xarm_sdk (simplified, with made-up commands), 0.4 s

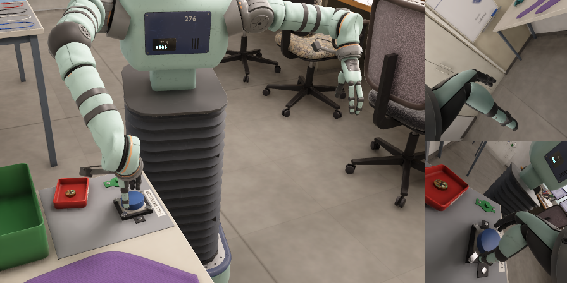R 510 -169 38, 1 0 -100, -96 29 0, 64, tips 13 1 104, 17 78 106, 4 77 106. L 382 411 180, 0 0 -100, -100 0 0, 81, tips 13 10 103, 18 -89 104, 3 -89 105. Base. Camera 1423 -189 718, -84 20 -51, 21 98 4
right.set_servo_cartesian([509.7, -168.9, 38.0, -179.8, 0.3, -106.6])
right.set_gripper_position(672)
right.move_thumb(13.3, 1.1, 104.3)
right.move_index(17.4, 77.7, 105.5)
right.move_middle(3.7, 77.1, 105.6)
left.set_servo_cartesian([381.6, 411.4, 180.2, 179.8, -0.1, -90.0])
left.set_gripper_position(850)
left.move_thumb(12.7, 10.3, 103.3)
left.move_index(17.8, -89.0, 104.3)
left.move_middle(3.5, -89.5, 105.3)
base.move(0.0, 0.0, 0.0)

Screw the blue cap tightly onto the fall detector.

right.set_servo_cartesian([511.2, -168.5, 38.8, -179.9, 0.1, -55.3])
right.set_gripper_position(675)
right.move_thumb(13.2, 1.2, 104.3)
right.move_index(17.3, 78.4, 105.4)
right.move_middle(3.7, 77.3, 105.6)
left.set_servo_cartesian([381.2, 411.0, 180.5, 179.8, -0.2, -90.0])
